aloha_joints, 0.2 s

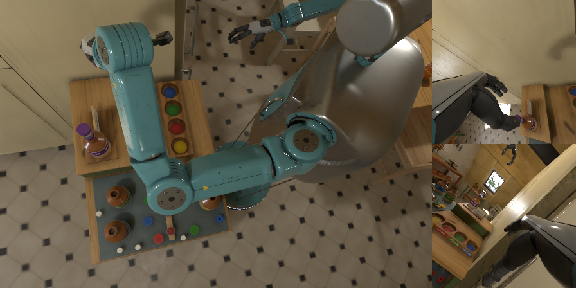R joints -2 71 -36 125 35 -7 16, 354 -202 311, 33 34 -88, 62 63 48, 96, tips 15 -12 123, 21 106 124, 4 106 125. L joints 79 53 -34 100 68 -105 25, 482 332 640, 0 0 -100, -99 12 0, 62, tips 15 -9 124, 24 -85 126, 6 -85 125. Torso joints 528. Base. Camera 165 535 1194, 4 -33 -94, -83 -54 15
[1.382, 0.918, -0.597, 1.742, 1.191, -1.827, 0.435, 0.64, 0.015, -0.009, 0.124, 0.024, -0.085, 0.126, 0.006, -0.085, 0.125, -0.030, 1.243, -0.636, 2.187, 0.612, -0.124, 0.281, 1.00, 0.015, -0.012, 0.123, 0.021, 0.106, 0.124, 0.004, 0.106, 0.125, 0.528, 0.000, 0.000, 0.000]

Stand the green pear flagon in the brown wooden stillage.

[1.297, 0.965, -0.608, 1.678, 1.159, -1.708, 0.359, 0.64, 0.015, -0.009, 0.124, 0.024, -0.085, 0.126, 0.006, -0.085, 0.125, -0.029, 1.243, -0.637, 2.186, 0.613, -0.123, 0.281, 1.00, 0.015, -0.012, 0.123, 0.021, 0.106, 0.124, 0.004, 0.106, 0.125, 0.528, 0.000, 0.000, 0.000]
